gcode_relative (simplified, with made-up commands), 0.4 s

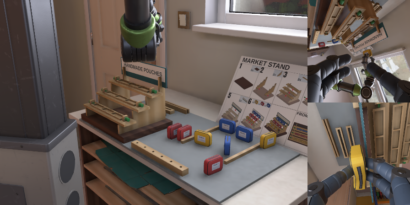R 686 -95 1165, 15 12 -98, -74 67 -3, 8, tips 0 -13 144, 12 12 146, -12 11 146. L 628 305 1174, 11 -92 -38, 91 -6 41, 25, tips 0 22 146, 12 -20 147, -12 -20 147. Base. Camera -649 -429 1419, 92 22 -33, 23 -97 -3

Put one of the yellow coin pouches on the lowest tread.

T1 G91 G1 X-41.1 Y92.2 Z-53.9 A1.9 B-3.3 C1.5 S5.1
T2 G91 G1 X0.0 Y0.4 Z-0.1 A0.0 B0.0 C0.0 S24.7
